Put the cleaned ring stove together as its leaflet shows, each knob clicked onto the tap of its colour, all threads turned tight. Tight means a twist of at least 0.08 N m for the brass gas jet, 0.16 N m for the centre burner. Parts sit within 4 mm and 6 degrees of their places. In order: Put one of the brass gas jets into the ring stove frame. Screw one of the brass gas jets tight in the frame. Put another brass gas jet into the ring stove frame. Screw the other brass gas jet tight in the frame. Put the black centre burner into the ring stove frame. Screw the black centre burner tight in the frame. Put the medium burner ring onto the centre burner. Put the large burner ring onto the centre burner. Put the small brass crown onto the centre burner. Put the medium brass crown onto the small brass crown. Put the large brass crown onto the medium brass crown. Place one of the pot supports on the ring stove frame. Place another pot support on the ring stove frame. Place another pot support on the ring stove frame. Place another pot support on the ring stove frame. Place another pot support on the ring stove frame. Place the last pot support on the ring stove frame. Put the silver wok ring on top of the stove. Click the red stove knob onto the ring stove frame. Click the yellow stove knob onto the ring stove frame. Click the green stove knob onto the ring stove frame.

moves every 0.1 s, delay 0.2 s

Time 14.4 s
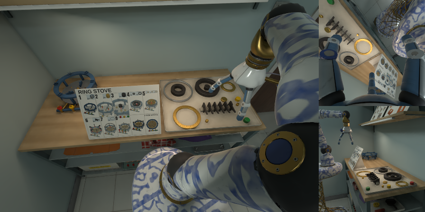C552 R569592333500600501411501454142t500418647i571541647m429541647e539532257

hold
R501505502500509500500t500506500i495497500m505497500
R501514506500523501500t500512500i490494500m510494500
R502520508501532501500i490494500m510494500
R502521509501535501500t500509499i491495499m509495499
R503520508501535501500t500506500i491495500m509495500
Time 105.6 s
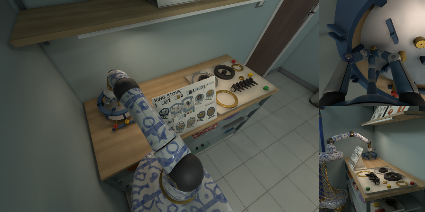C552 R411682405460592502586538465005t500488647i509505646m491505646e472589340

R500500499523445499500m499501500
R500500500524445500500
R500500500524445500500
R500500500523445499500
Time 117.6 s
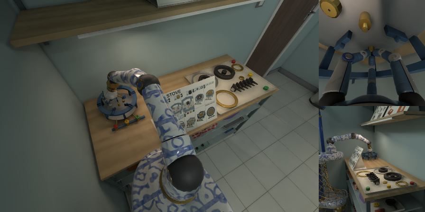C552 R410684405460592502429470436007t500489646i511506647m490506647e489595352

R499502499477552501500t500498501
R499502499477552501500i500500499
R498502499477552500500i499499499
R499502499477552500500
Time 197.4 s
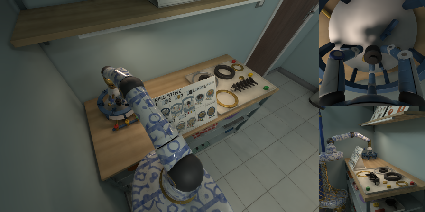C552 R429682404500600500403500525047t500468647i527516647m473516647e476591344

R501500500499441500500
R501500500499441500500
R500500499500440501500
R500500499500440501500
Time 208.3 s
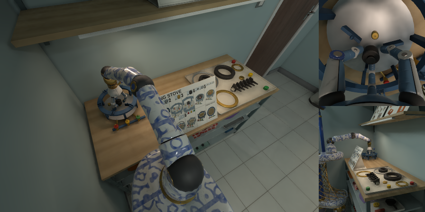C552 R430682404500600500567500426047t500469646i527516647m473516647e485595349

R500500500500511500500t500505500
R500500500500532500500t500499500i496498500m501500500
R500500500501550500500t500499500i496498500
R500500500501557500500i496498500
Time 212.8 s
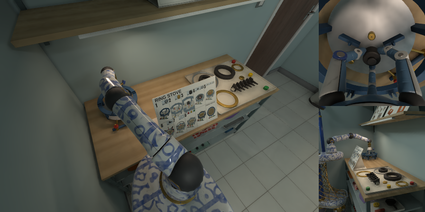C552 R429683404501600500548500412033t500476645i521511646m477514646e463596334

R499498499500499500500t500512495i481492491m519488491
R498497499500497500500t500504499i493498498m507496498
R498497499500493501500t500499500i501500500m500501500
R499497499499486501500t500499500i501501500m499501500
R499498500499469501500t500498499i501501499m499501499
R500499500500452500500i500500499m498501499
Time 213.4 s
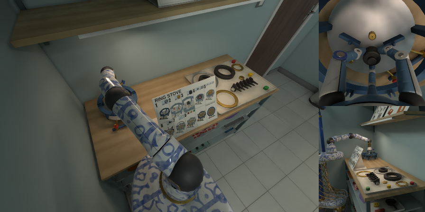C552 R428682404500600500554500416037t500474646i523512647m476515647e463596334

R501499500500443500500t500498500i501500499m497502500
R501500500500441500500t500498500
R500500500499441501500m499501500
R501500500499440501500
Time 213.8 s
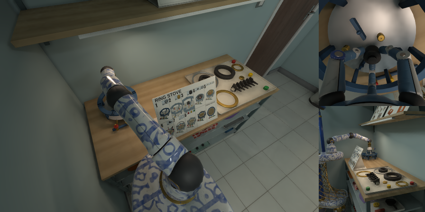C552 R429682404500600500595500468042t500472645i524513646m474516646e465595336

R501499500500440501500i502501500m500499500
R501499500500441500500t500499501
R501500500500441500500
R500500500499440501500t500499501i501501501
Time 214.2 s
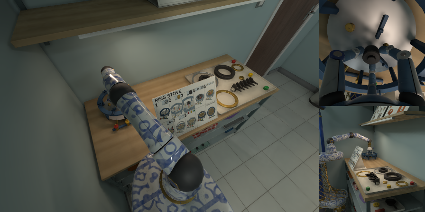C552 R429682404500600500586500551044t500471645i525514646m473516646e468593338

R500500500499441501500
R500499499500441500500t500499500
R501499500500441500500
R501499500499441501500
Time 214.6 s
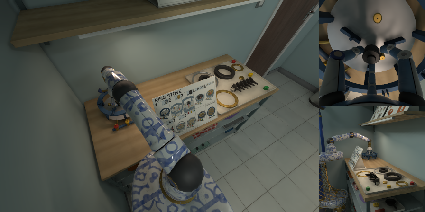C552 R429682404500600500518500598046t500470646i527515647m473516646e471592340

R501500500499441501500
R500500500500440500500i500501500
R500500500500441500500
R500500500499441500500
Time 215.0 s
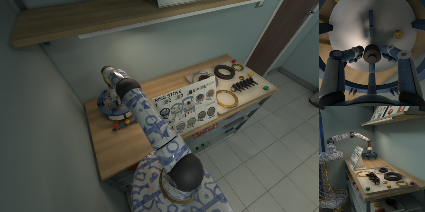C552 R429682404500600500438500578046t500469646i527515647m473516646e474592342

R501500500499441501500
R500499499500441501500
R500499499500440501500
R500500500500440500500
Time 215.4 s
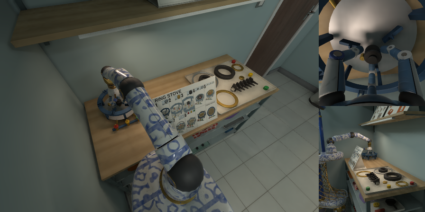C552 R429682404500600500400500505046t500469646i527516647m473516646e477592344

R500500500500441500500
R501499500500441500500
R500499500499440501500
R500500500499441501500
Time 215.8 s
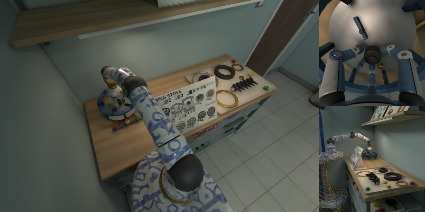C552 R429682404500600500431500428046t500469646i527516647m473516646e479592346

R500500500500441501500
R501500500500443501500
R501500500500454500500
R500500500500466500500
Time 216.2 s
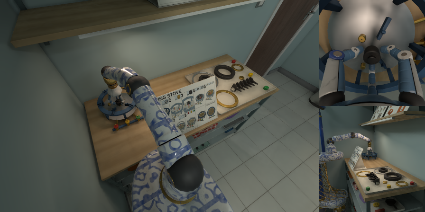C552 R430682404500600500509500400046t500469646i527516647m473516646e482594348

R500499500500473500500
R500500499500474501500
R500500500500479501500e509504506
hold
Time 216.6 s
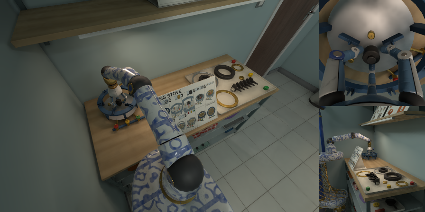C552 R430682404500600500555499417046t500469646i527516647m473516646e483594348

R500499501500497500500
hold
hold
R501500500t500504500i495497500m504497500
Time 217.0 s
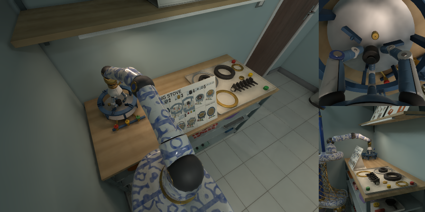C552 R429682404500600500567500426046t500469646i527516647m473516646e485596350

R501501500
R501501500500511500500t500504500i495497500
R501501500500533500500t500499500i495497500m499500500
R500500500500550500500t500499500i495497500
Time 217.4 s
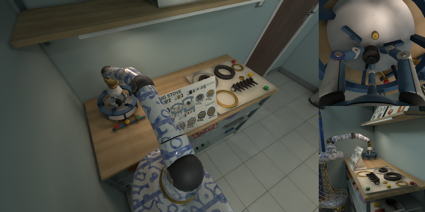C552 R430682404500600500566500425040t500472646i523514647m475514647e485596350

R500500500500556499500i495497500m499500500
R500499500500557499500t500503499i496497498m504497498
R500499500501558499500t500510497i487493493m514492495
R500499500501558499500t500517493i478489487m523487489
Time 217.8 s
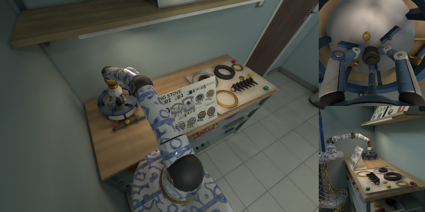C552 R430682404500600499503499400039t500471646i520511648m474515647e483594348

R500499501500558499500t500518493i475488485m525485487
R500499501500558500500t500516493
R500498501501559500500i474489485
R501498502501558499500t500514494m522484488
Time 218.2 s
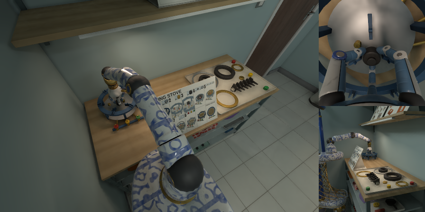C552 R430683404500600499428500431033t500476645i521508646m477515646e480593346

R501498502500558499500m522483488
R501498502500558499500i474491486
R502498502501558499500
R502498502501559499500
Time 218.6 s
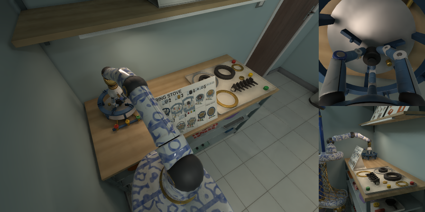C552 R429683403500600499400500506033t500476645i521508646m478515646e478592345

R502498501501558499500
R503498501500558499500
R503498500500558499500
R503498500500558499500i473492486
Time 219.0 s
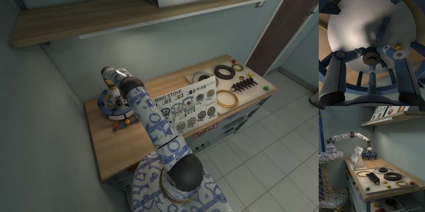C552 R429683403499600500438500578033t500476645i521508646m478515646e475591342

R503498500500558498500
R503498500500558498500
R502498499500558499500
R502498499500558499500
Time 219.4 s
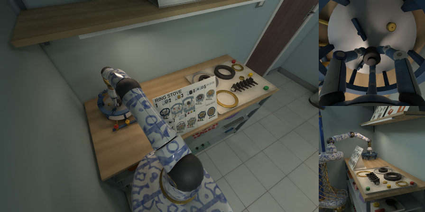C552 R428683403500600500515501599033t500476645i521508646m478515646e472592340

R502498499500558499500i472493486m521483488
R501498499500551499500
R501498499500538499500
R501498498500527499500
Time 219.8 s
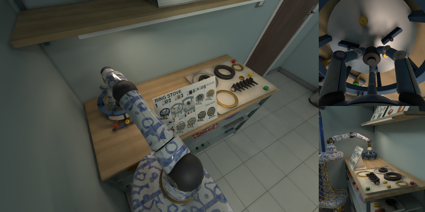C552 R428683404500600500583500556033t500476645i521508646m477515646e469593338

R500498498500523500500
R500498498499522500500
R500498498499521500500
R500498498500521500500
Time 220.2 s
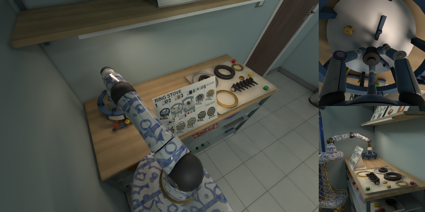C552 R428683404500600500598500518033t500476645i520509646m477514646e468594338

R499498498500521500500
R499498499500521500500
R499498499500522500500i473493485m523484487
R499498499500522500500
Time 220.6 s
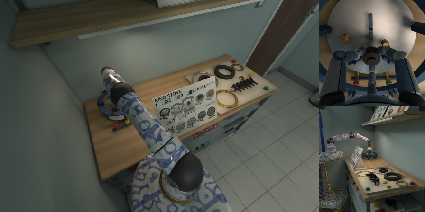C552 R428683404500600500599500488033t500476645i520509646m476514646e467595337

R498498499500521500500
R498498499500521500500
R498498499500521500500
R499498499500522501500
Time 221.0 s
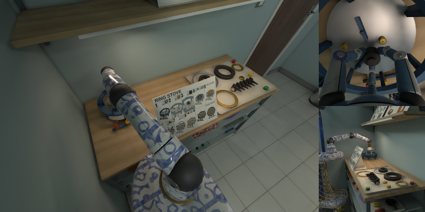C552 R428683404500600500590500457033t500477645i519510646m476514646e466596337

R499498499500522501500i474493487
R498498499500521500500i473492486
R498498499500521500500
R498498499500520500500
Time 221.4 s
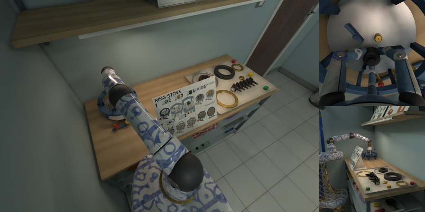C552 R429683404500600500573500431033t500477645i519510646m476514646e466596336

R499498499500518500500
R498497500500513500500i474493486
Ri473492486m524485487
hold
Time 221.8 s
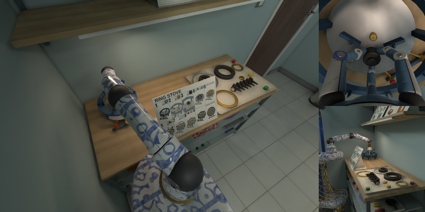C552 R429683404500600499551499414033t500477645i519510646m476514646e464597335

R498497500501500501500
hold
hold
hold
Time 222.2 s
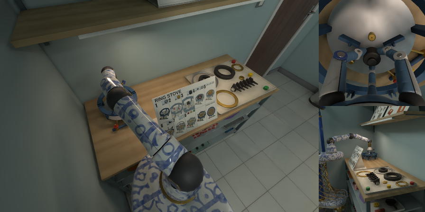C552 R429683404500600500548500412033t500477645i519511646m476515646e463597335

R500500500500500500500
hold
hold
Ri474492486m526486487
R500500500500500500500
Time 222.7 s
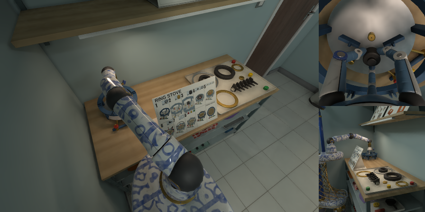C552 R429683404500600500548499412033t500477645i519510646m476515646e463597335

hold
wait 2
R499499500500498500500t500510496i481492491m520489491
R498497500500496500500t500504499i493498498m507496498
R498497500501493501500t500499500i501500500m500501500
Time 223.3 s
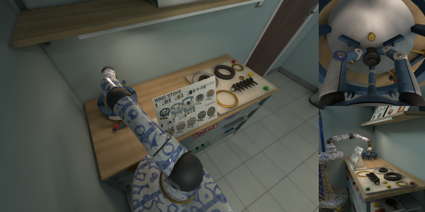C552 R429683404500600499548499412033t500477645i519510646m476515646e463598335

R498498500501487501500t500499500i501501500m499500500
R499498499500470501500t500498499i501500499m499500499
R500498500500453500500t500498499i501500499m498501499
R501499500500443500500t500496500i502500499m497502500
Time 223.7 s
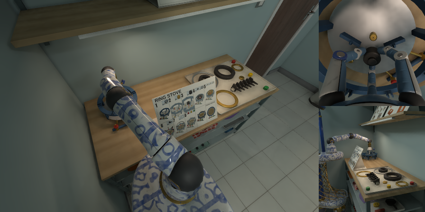C552 R428683404500600500561500421038t500475646i522512647m474516647e464597335

R500499500500441500500t500497500i502501499m497502500
R500500499499442501500m499501500
R501500499499442501500i504503500m501499500
R501499500500442500500t500499501
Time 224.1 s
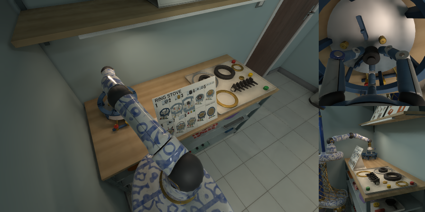C552 R428682404500600500599500488044t500471645i524513646m471517646e466595336

R500499500500441500500
R500500500500441500500
R501500500499442501500
R501499500499442501500
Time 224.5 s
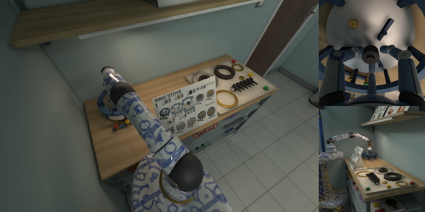C552 R429682404500600500575500566046t500470646i527515646m472516646e468594338

R501499500500445501500
R500499499500465500500
hold
R500500500500498500500
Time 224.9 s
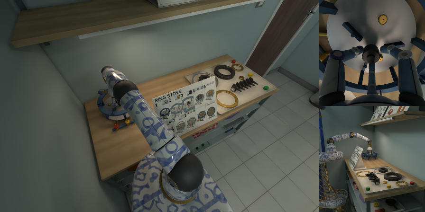C552 R429682404499600500506500600047t500469646i527515646m473516646e471592340

Rt500499500
hold
hold
hold
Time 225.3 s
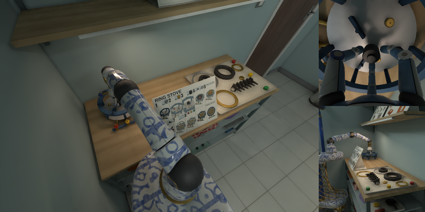C552 R429682404500600500501500600047t500469646i527515646m473516646e471592340

R499500499
hold
hold
R500500500
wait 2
R500500500t500504500i496498500m504498500
R500501500
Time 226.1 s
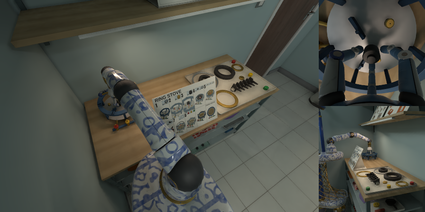C552 R429682404500600500502500600047t500469646i527515646m473516646e471593340

R500501500500505500500t500504500m504498500
R500500501500513500500t500499500i496498500m504497500
R501500501500519500500i496498500m504497500
R501500501500521500500i496498500
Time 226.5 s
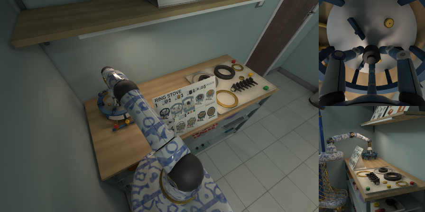C552 R429683404500600500510500600040t500471647i524514646m477514646e470593340

R501500500500522500500t500505499i496498499m503498499
R500500500500522500500t500512496i486493494m512493494
R500500500500530499500t500519493i478488488m521488488
R500499500500543499500t500517493m519488489
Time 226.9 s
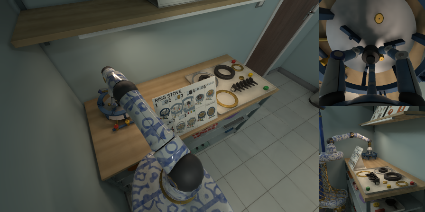C552 R429683404500600500540500592036t500471646i522512647m479513646e470593339

R500498500500553500500t500514495i484490492m516490492
R500498500501557500500t500515494i482489490m518488490
R500498501501558499500t500517493i480487489m520487489
R500498501501558499500t500518492i479487487m522486487
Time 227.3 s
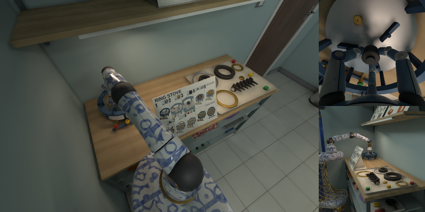C552 R429683404500600499590501544034t500473646i520512646m480512646e468594338

R500498501501557500500i479486488
R499498502501555500500
R499498502500542500500
R500497502500522500500i477491488m518481488
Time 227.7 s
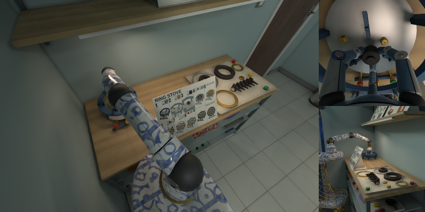C552 R429683404500600500594500466033t500473646i521509646m482516645e465595336

R500500500500498500500t500517493i476493488m516477487
hold
Ri476493488m516477488
hold
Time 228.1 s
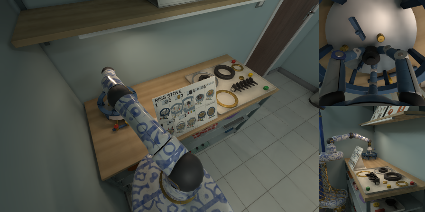C552 R429683404500600499589500455033t500473645i521509645m482516645e465595336

hold
R500500500500503500500i476494489m516476488
R500500500500507500500
R500500500500509500500
R500500500500498500500i476495488m515475487
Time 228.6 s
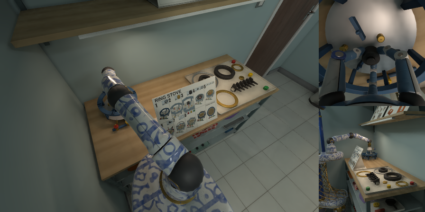C552 R429683404500600499587500451033t500473645i521509645m482516646e465595336

hold
Ri476496489m514474487
hold
hold
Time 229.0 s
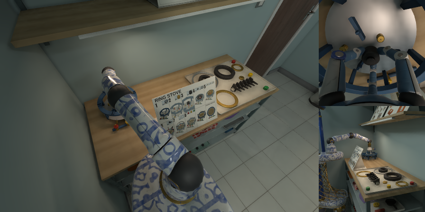C552 R429683404499600499589500454033t500473646i520510645m481515646e465595336

R499499500t500512495i486495493m512484492
Rt500503499i498498499m503496499
R499498500t500499500i502499500m499500500
Rt500499500i502499500m499500500
R500497500t500498500i502499500m498500500
R500496500t500498500i502500500m498500500
R500494500t500498500
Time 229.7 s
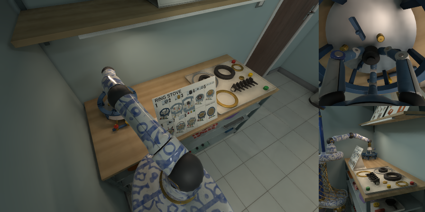C552 R429683404500600499588500453038t500471646i521513646m480517646e465595336

R500490500i501500499m499500499
R500487500t500501500
R500486500
R500491499t500502500
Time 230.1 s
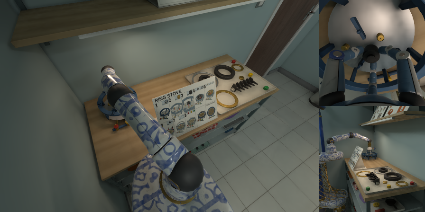C552 R429680404499600499588500453042t500469646i523513646m478518646e465593335

Rt500500501i503502501m497500501
Rt500499500m496499501
Rt500498500i503502501
Rm497499500
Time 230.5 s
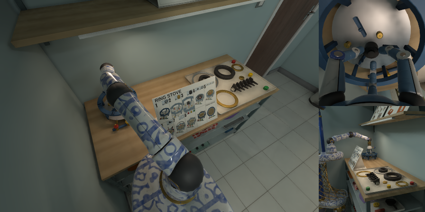C552 R429677404500600499588500453042t500470646i524513646m476518646e465592335

Ri501501500
Ri501501500m499499500
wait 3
R501488501t500493500i506504500m495503500
R502476501t500488500i510506500m490506500
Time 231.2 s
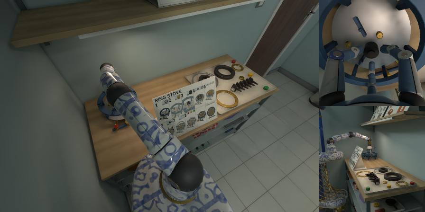C552 R429677404500600499588500453047t500469646i527515646m473516646e465592335

R510470504500501500500t500483500i514509500m485508500
R519472507500503500500t500482500i516509500m484509500
R525480509500503500500t500482500i517510500m483510500
R525488509500503499500t500482500i517510500m483510500
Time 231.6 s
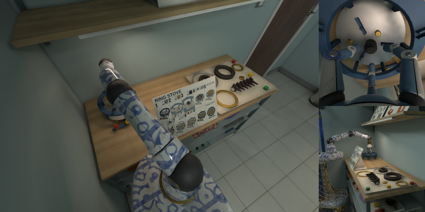C552 R432668405500600499588500452072t500455646i537522647m462522646e468585334

R521494508500502499500t500484500i515509500m485509500
R515497506
R509498503500501500500
hold
